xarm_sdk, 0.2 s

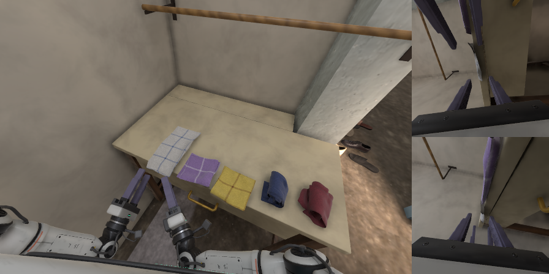R 392 184 785, 87 50 3, 5 -2 -100, 52. L 427 294 768, 98 -17 10, 10 -3 -99, 52. Base. Head 6 49. Camera 148 8 1355, 66 7 -75, 10 -100 0
right.set_servo_cartesian([392.0, 184.0, 785.3, -88.0, -2.3, -60.1])
right.set_gripper_position(346)
left.set_servo_cartesian([426.6, 293.7, 767.9, -84.1, -0.8, -99.9])
left.set_gripper_position(347)
base.move(0.0, 0.0, 0.0)
head.move(5.7, 48.7)

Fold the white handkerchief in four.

right.set_servo_cartesian([402.7, 185.0, 785.4, -88.0, -2.3, -60.1])
left.set_servo_cartesian([437.1, 290.6, 769.6, -83.8, -1.0, -99.9])
